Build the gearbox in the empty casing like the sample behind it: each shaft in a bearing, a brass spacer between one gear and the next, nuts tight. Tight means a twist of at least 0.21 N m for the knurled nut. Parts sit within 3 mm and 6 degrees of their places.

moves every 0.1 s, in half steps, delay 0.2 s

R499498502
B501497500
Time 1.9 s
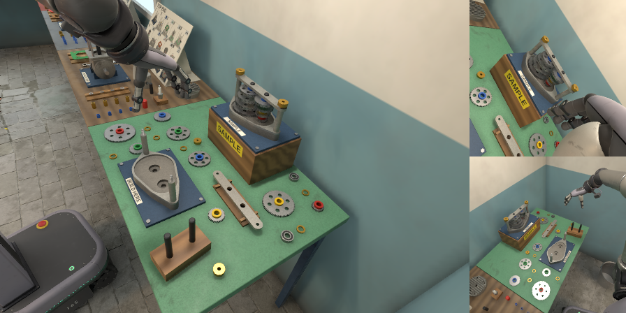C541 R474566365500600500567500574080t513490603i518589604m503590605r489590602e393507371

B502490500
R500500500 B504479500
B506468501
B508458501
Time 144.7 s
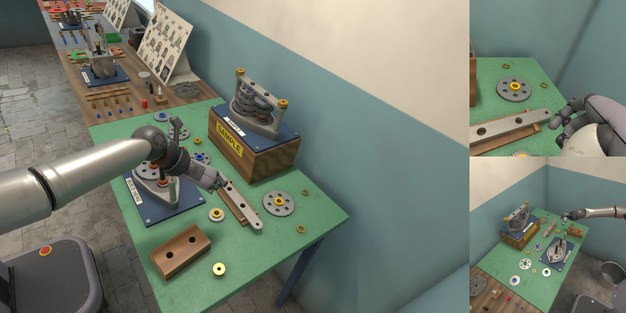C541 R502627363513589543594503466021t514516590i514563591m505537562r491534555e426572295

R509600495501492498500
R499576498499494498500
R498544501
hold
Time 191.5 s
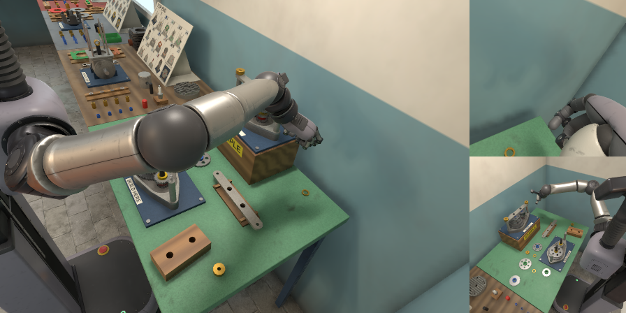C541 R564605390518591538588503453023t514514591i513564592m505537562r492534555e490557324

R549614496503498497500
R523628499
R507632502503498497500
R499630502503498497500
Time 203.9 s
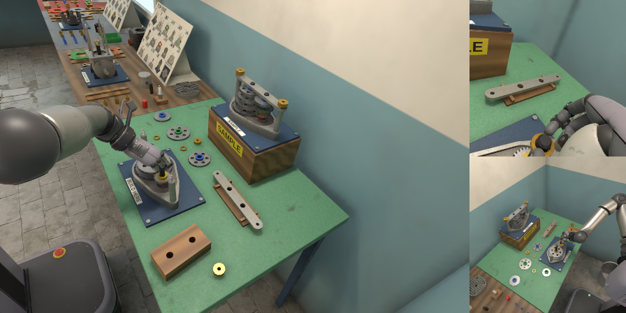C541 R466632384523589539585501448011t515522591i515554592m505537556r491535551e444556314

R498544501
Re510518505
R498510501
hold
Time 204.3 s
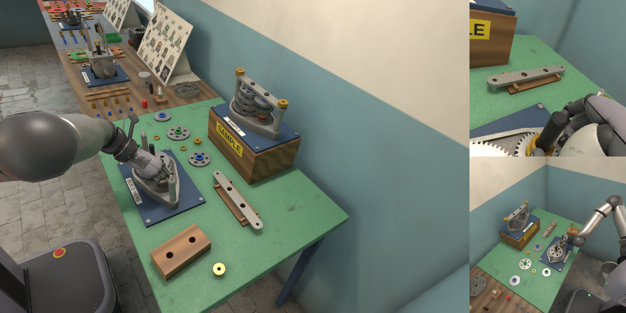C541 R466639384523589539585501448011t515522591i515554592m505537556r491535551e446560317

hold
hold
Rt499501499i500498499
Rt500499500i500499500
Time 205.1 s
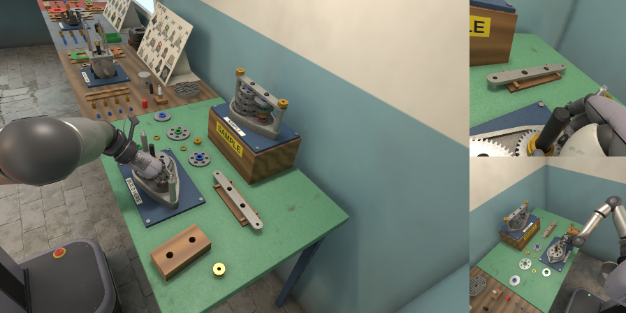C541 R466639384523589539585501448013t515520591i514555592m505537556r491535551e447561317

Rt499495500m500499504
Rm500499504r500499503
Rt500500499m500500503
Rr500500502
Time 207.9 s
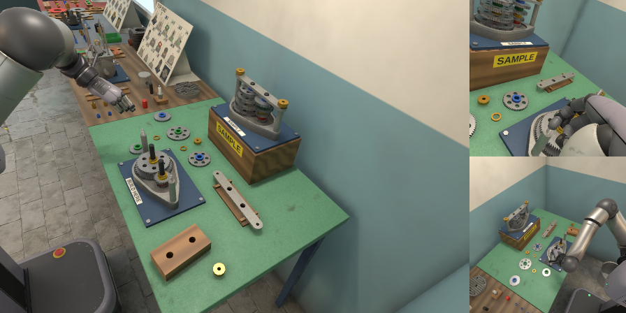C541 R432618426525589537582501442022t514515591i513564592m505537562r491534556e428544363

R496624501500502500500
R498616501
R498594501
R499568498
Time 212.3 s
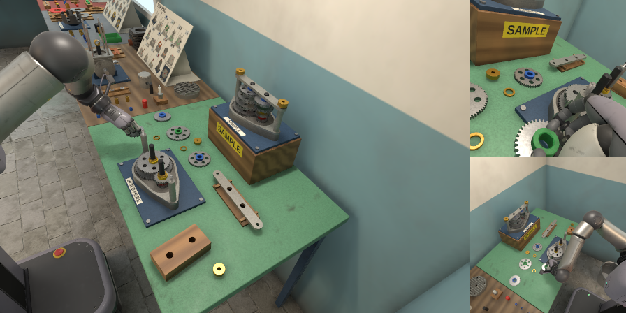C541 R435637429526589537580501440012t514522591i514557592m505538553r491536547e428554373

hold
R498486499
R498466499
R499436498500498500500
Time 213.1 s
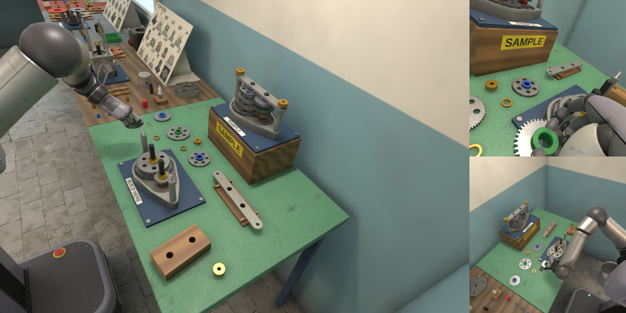C541 R435624429525589537581502441012t514523591i516558592m505538553r491536547e428548366

R548426425500496500500
R560456409500494500500
R568480400
R570498398499494498500
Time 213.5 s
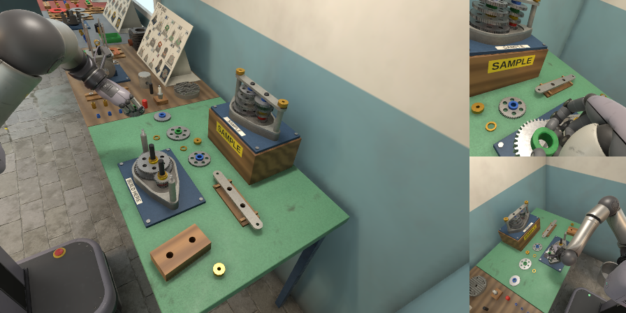C541 R443610418524589539582502443012t514523591i516558592m505538553r491536547e431541349

R570508398
R568514398498496501500
R568516398498496501500
R562524406e516544387
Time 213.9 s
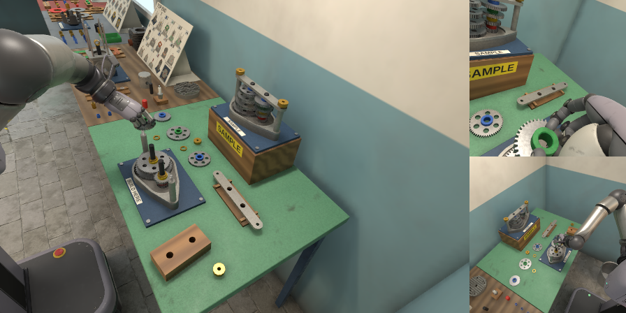C541 R455611400524589539584502446012t514523591i516557592m505538553r491536547e436542329

R551534420
R537540443500498500500
R521540466
R510532484
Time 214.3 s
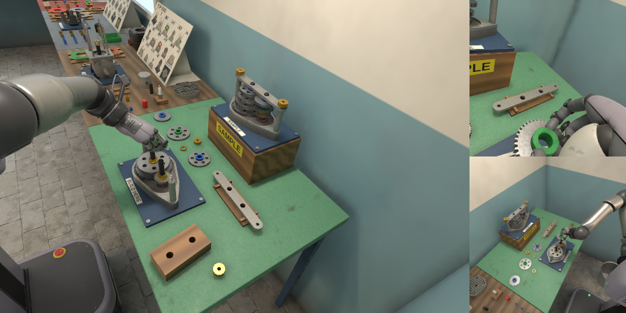C541 R465616386522589540585502448012t514523591i516557592m505538553r491536547e439549312

Rt503516493
hold
R498500501
hold
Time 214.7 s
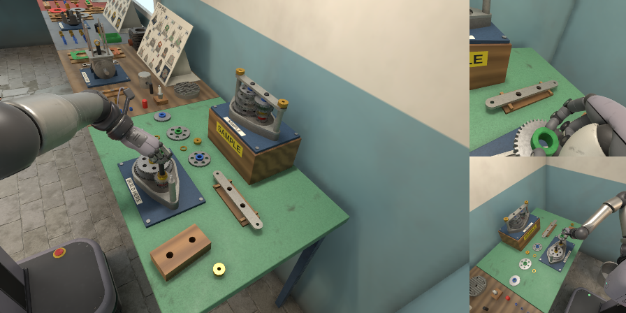C541 R466620384522589540585502448012t515523591i516558592m505538553r491536547e440552310

hold
R498508501496500501500
R496516501
R496522501496500501500
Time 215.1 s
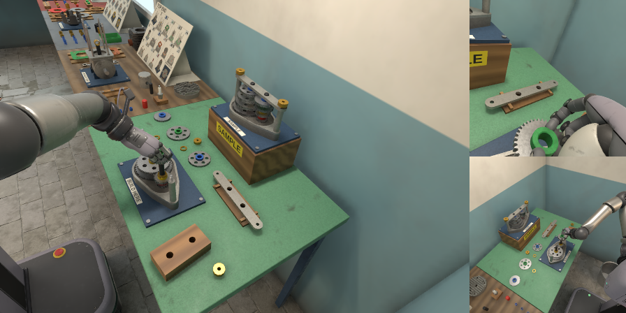C541 R466621384522589539585502448012t515523591i516558592m505538553r491536547e440552310

R497524503
R498528501
R498536501
R498548501
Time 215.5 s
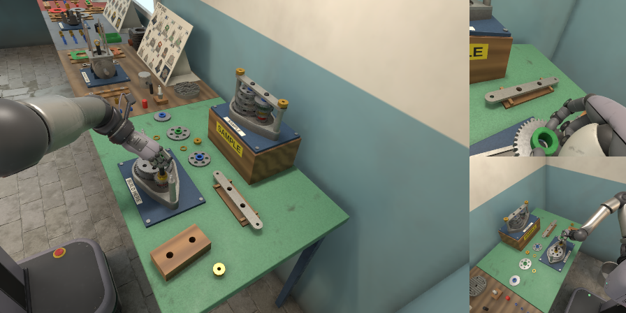C541 R466625384522590538585502448012t515523591i516558592m505538553r491536547e441553313

R498554501
R498550501
R498538501
R496522501
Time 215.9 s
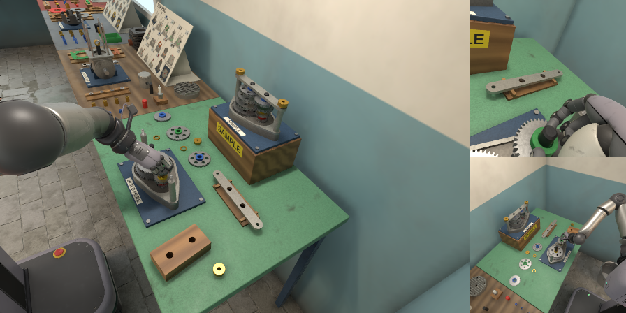C541 R466634384522590538585502448012t515523591i516558592m505538553r491536547e444555317

hold
hold
hold
R498500501t501508497i500492496
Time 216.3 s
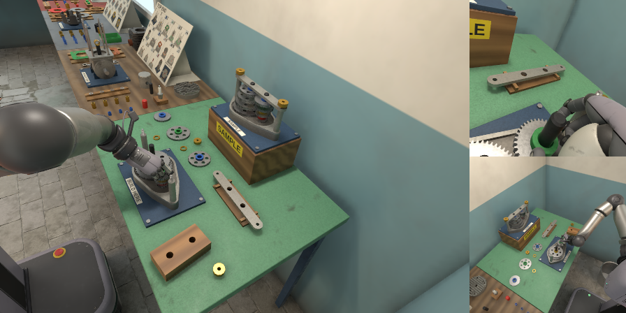C541 R466637384522590538585501448012t515523591i516558592m505538553r491536547e445557318

Rt499500500i500499500
Rt500498500i500501500
Rt500497500i501503500
Rt500496501i500504500
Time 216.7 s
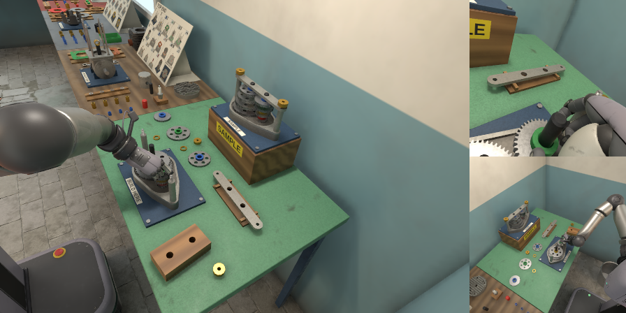C541 R466637384522590538585501448014t515522591i516558592m505538553r491536547e445557318

Rt499495500i499505500m500499502r500499502
Rt498494500i498505500m500500505r500499504
Ri498504500m500500505r500498505
Rt498496499i498503500m500500505r500499505
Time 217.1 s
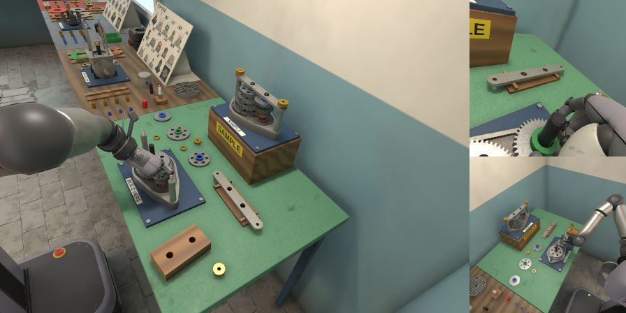C541 R466637384522590538585502448020t515517591i515563591m505537555r491535549e445557318

Ri498502500m500500505r500499504
Rm500499504
Rt500501500i500498500
Rt501507500i501493499m500500499r500500499
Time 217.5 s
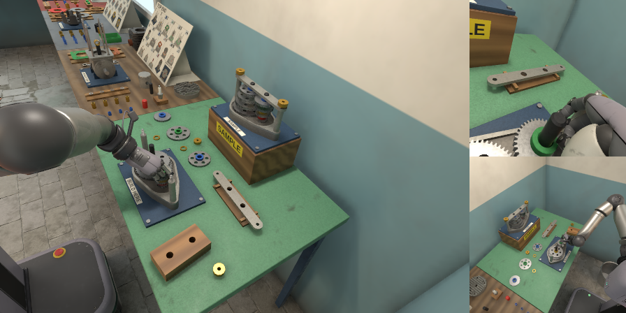C541 R466637384522590538585501448024t513513590i513564591m505537562r491534555e445557318

Rt501512498i502488497m500500497r500500497
Rt501513497i502488496
Rt501508498i501493498m500500497
Rt500502500i500498500m500500497r500500498
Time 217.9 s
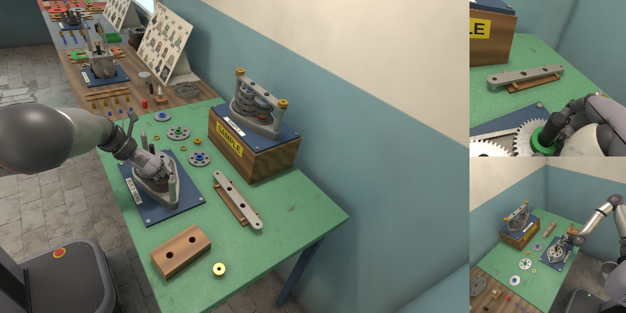C541 R466637384521590538585502448013t514521589i515557590m505537559r491534552e445557318

Rt500498501i499502501r500500498
Rm500500498r500501498
Rt500501500i500498500
Rt500501500i500500501r500501500
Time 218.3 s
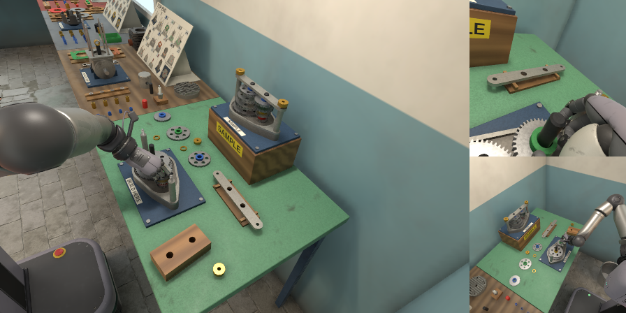C541 R466637384522590538585502448015t514520590i514559590m505537556r491534550e445557318

Rt501500500i500499500m500500501r500500501
Rt501500500i500499500m500500502r500500502
Ri500499500m500500503r500500502
Rm500500503r500500502
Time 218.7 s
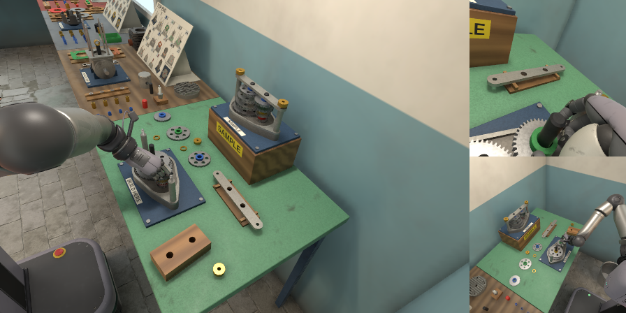C541 R466637384522590538585502448015t514520590i514558591m505537557r491535551e445557318

Rt499500500r500500502
Rm500500502
Rr500499502
hold
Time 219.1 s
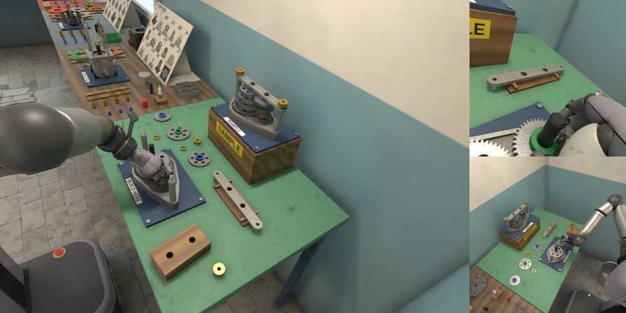C541 R466637384522590538585502448015t514520590i514558591m505537560r491535553e445557318

R498486501i500500501r500500501
R498464501i500500499m500500499r500501499
R501430502t500498500i500501500
R499400502t500495500i500506500m499500500
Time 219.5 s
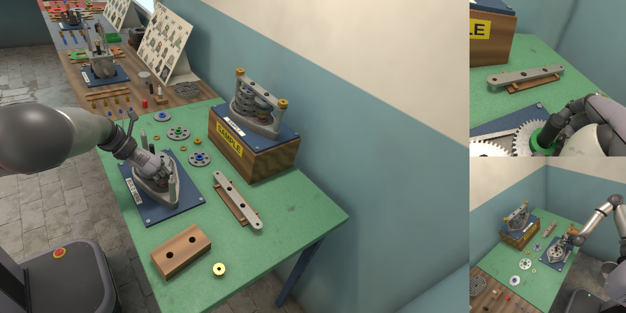C541 R466635384522590538585502448015t514520590i514558591m505537560r491534554e444556317

R498384515500498500500i499506500m500500501r500499501e467462468
R497384539i499505500m500500502r500499502e472460496
R496416570500496500500
R495468602
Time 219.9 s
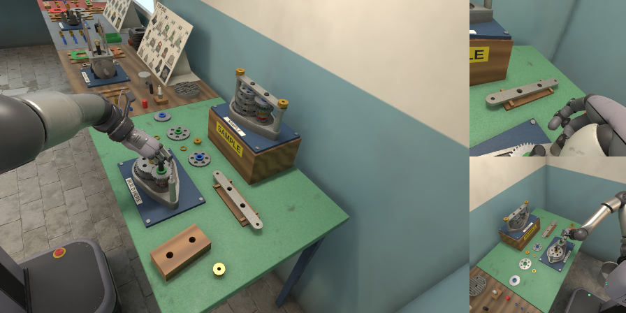C541 R466617386521590538586502448022t513515590i514564591m505536561r491534554e439550312

R494516621500496500500m500500501
R494546627500496500500
R492558628502494499500
R492562626
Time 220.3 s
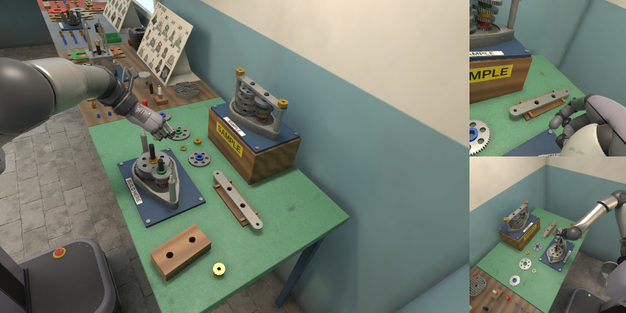C541 R465616404521590538587502450023t514515590i513564591m505536562r491534555e440546330

R492564626501494498500
R494564625501494498500
R494564627
R494564625504494499500
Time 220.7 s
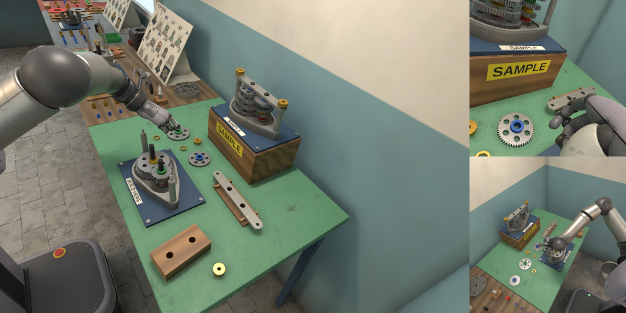C541 R464626425520590539588501453023t514515590i513564591m505536562r491534555e440553353

R494568619
R495576608
R496576585501496498500
R498568555
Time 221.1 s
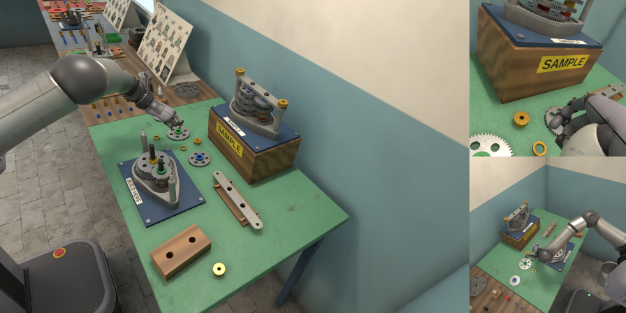C541 R463638445519590540589502455023t514515590i513564591m505536562r491534555e436565371

R500550527
R500528508
hold
hold
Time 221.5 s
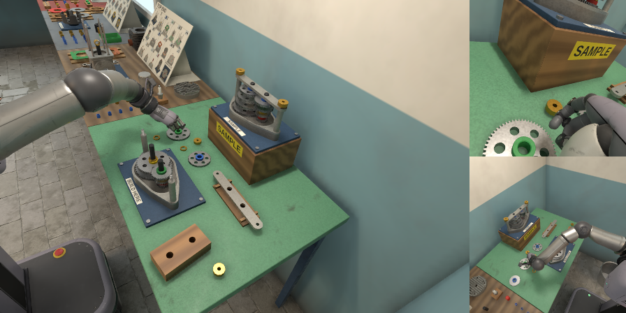C541 R463648453519589541590501456023t514515590i513564591m505536562r491534555e433574379

hold
hold
hold
R499498498
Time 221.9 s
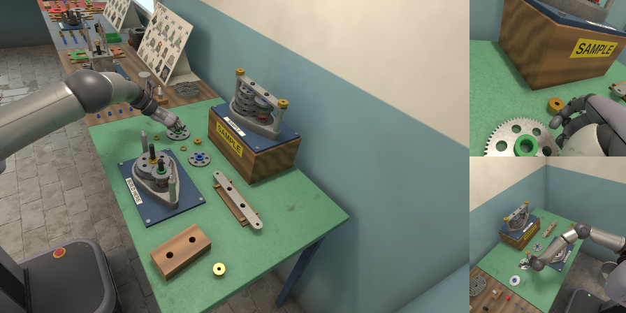C541 R463648453519589541590501456023t514515590i513564591m505536562r491534555e433574379

hold
R499498498
hold
hold
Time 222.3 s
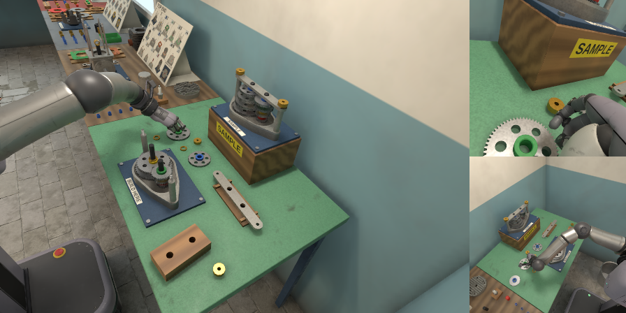C541 R463648453519589541590501456023t514515590i513564591m505536562r491534555e433574378

R505510509
R509524516
R510536520
R507540517
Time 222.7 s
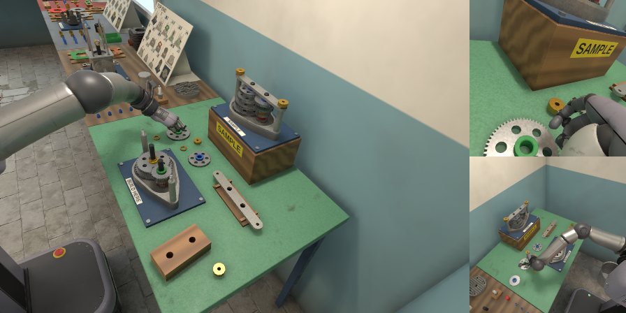C541 R464650454519589541590501456023t514515590i513564591m505536562r491534555e433576379

R503534510
R501528504
R499516502502500499500
hold
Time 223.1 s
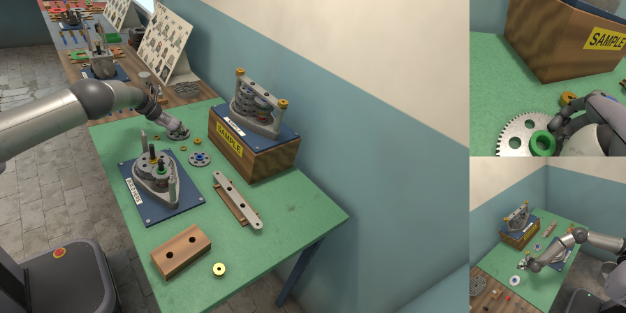C541 R465656456519589541590501456023t514515590i513564591m505536562r491534555e432582382

R498504501i500500501
hold
Rt500499501
Ri500500502
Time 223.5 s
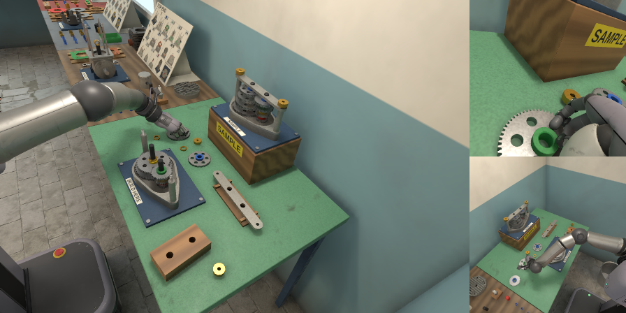C541 R465656456519589542590501456022t514515590i514564590m505536562r491534555e432582382

Rt500504500i500496501
hold
Rt500504500i500495501
Rt500503500i500496500
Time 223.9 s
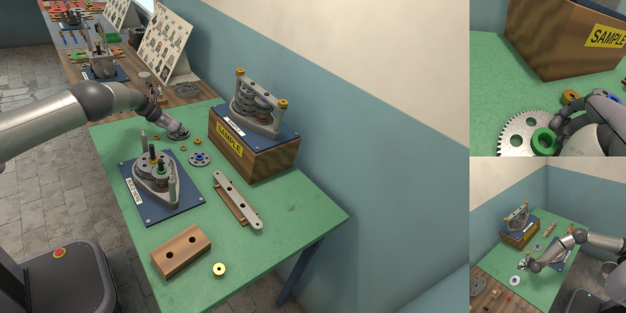C541 R465656456520589542590501456019t514517590i514562591m505536562r491534555e432582382

Ri500496501
Rt500502500i500498501
Rt500503500i500501500
Rt500502500
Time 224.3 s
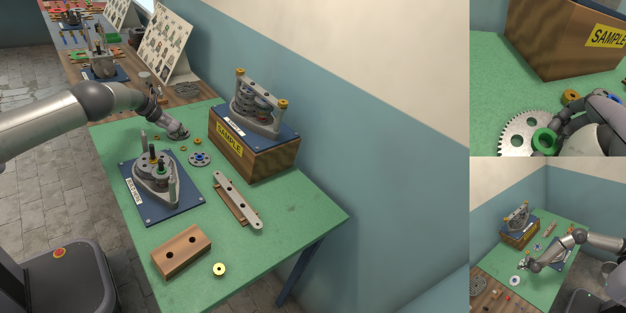C541 R465656456519589542590501456015t514520590i514558591m505536562r491534555e432582382

Rt500504499i501495499m500500499
Rt501508497i502488496m500500497r500500498
Rt501513495i503484494
Rm500500497r500500497
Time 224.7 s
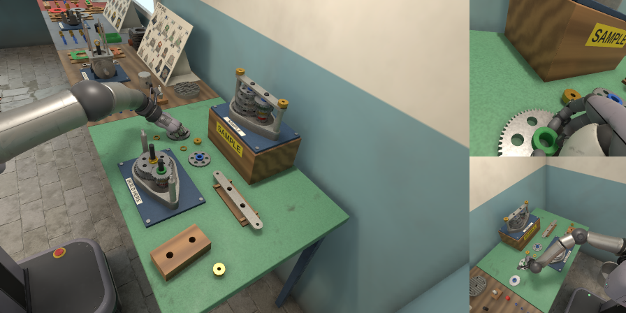C541 R465656456519589542590501456013t514522590i515558591m505537561r491534555e432582382

R498498501t501514495i502485494m500500497
R498492501r500500498
R498484501m500500497r500500498
R498474501
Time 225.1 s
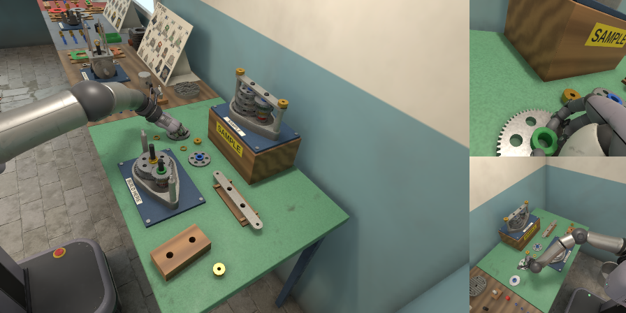C541 R465656456519589542590501456013t515522590i515557591m505537557r491534552e432582382

R499454498m500500497r500501498
R498434494
R495420483i503485492m500500498r500501498
R492416467
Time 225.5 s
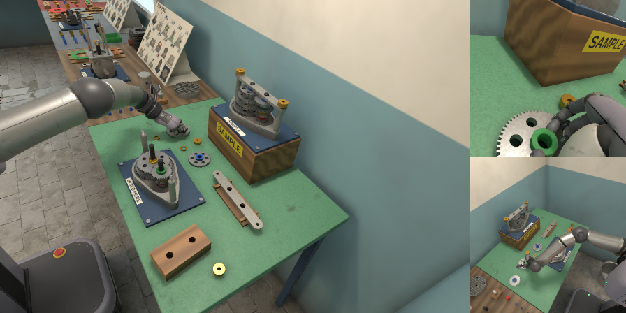C541 R465651456519589541590501456013t515521591i514557592m505537554r491535550e432578381

R491428455
R491446455m500501499r500501498
R493466464
hold
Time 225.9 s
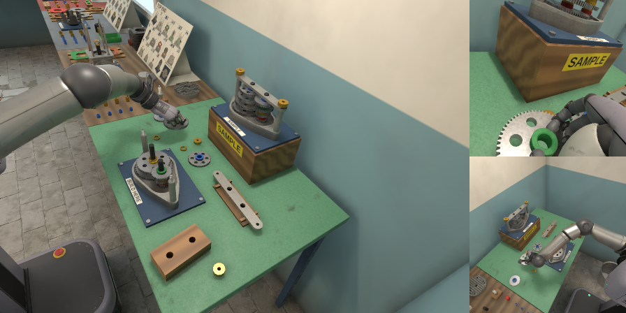C541 R464639450519589542590501456013t515521591i514557592m505537553r491535548e435567374

R496490493
hold
R498496499
hold
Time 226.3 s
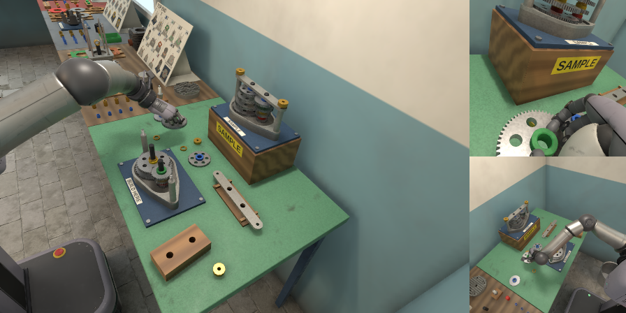C541 R464637447519589542590501456013t515521591i514557592m505538553r491536547e436565372

R498492499
R497472497
R496446493500502500500
R493414477500504500500
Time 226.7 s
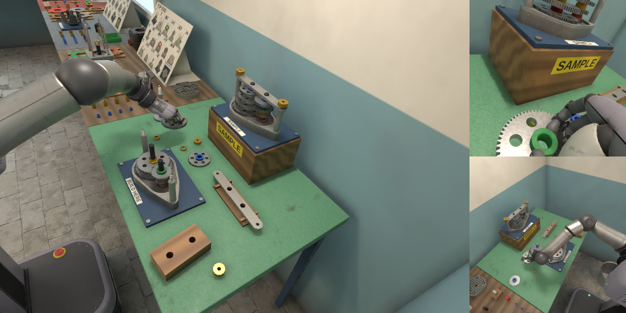C541 R464636447519589541590501456013t515521591i514557592m505538553r491536547e436565372

R491396457
R487398429500506500500
R481414403
R479442381498506501500e516446393
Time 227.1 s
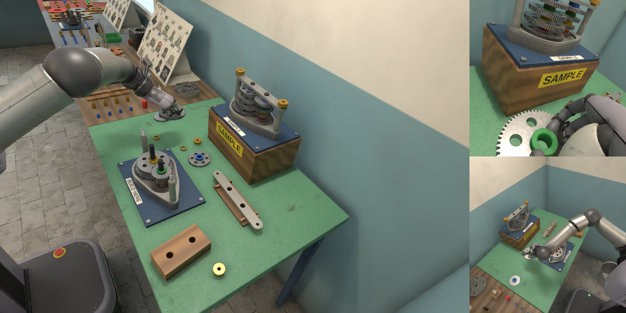C541 R463621441520589541589501454013t515521591i514557592m505538553r491536547e436555364

R475464370498506501500
R476482363498508501500
R476494363
R477510373498506501500
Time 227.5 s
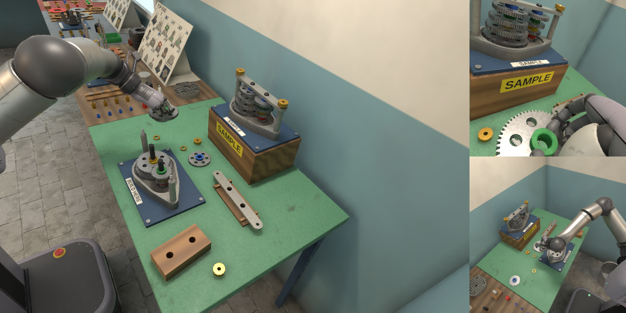C541 R460613421521589540587501451013t515521591i514557592m505538553r491536547e438547346

R478524392
R484536425499504502500
R491538457
R494528481
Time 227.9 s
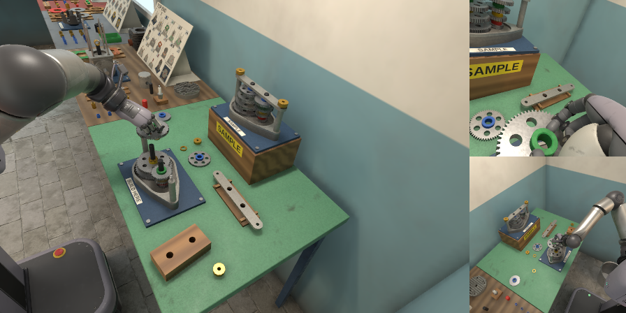C541 R457616402522589540586502449013t515521591i514557592m505538553r491536547e439546330

hold
hold
hold
hold
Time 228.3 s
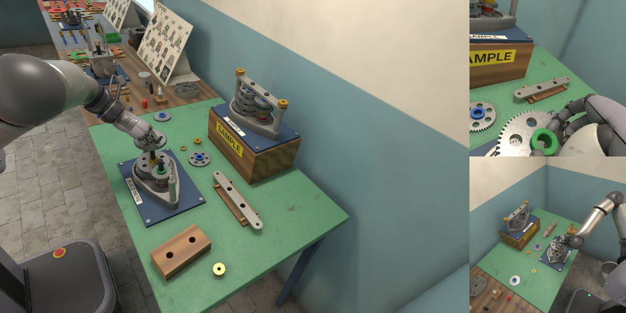C541 R456620399522589539585502448013t515521591i514557592m505538553r491536547e440547330

R498498501
R498502501
R497512503501500498500
R497518503
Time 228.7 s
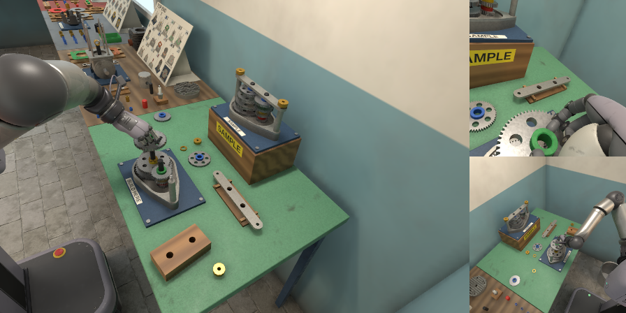C541 R456621399522589539585502448013t515521591i514557592m505538553r491536547e440547330

R497520503
R498524501
R498532499
R498542499
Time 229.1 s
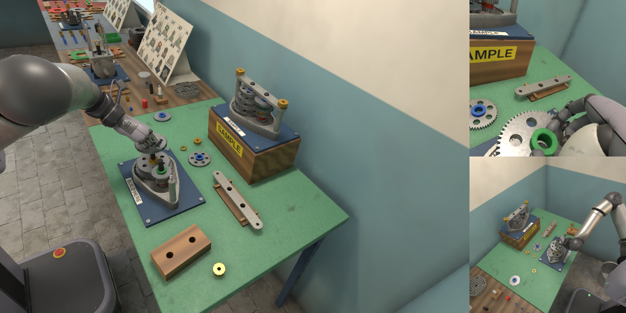C541 R456624400522589540585502448013t515521591i514557592m505538553r491536547e441548332

R497552497
R498550499
R497544497
R498528499
